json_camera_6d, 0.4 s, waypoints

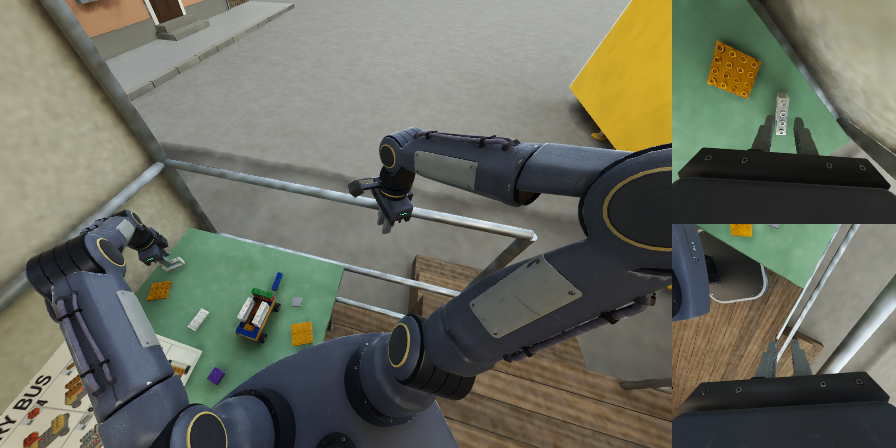R 123 3 612, 0 62 79, -29 -75 59, 20. L -603 122 844, -6 53 85, -48 -76 44, 28. Base. Camera 804, 0 -62 -79
{"right": {"position": [0.123, 0.003, 0.612], "rotation": [-0.956, 0.229, -0.183, -0.293, -0.752, 0.590], "gripper": 0.020}, "left": {"position": [-0.603, 0.122, 0.844], "rotation": [-0.878, 0.376, -0.296, -0.476, -0.759, 0.444], "gripper": 0.028}, "base": [0.000, 0.000, 0.000]}

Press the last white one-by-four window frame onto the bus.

{"right": {"position": [0.124, 0.003, 0.611], "rotation": [-0.953, 0.239, -0.185, -0.302, -0.747, 0.592], "gripper": 0.020}, "left": {"position": [-0.602, 0.130, 0.856], "rotation": [-0.878, 0.376, -0.296, -0.475, -0.759, 0.445], "gripper": 0.027}, "base": [0.000, 0.000, -0.001]}
